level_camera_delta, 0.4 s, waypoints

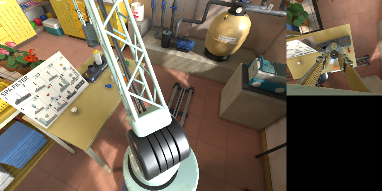R -394 414 992, 0 100 0, 71 0 71, 33. Base. Camera 1623, 0 78 63, 100 0 0

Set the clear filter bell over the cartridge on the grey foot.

R499635500500500500491 B500500500
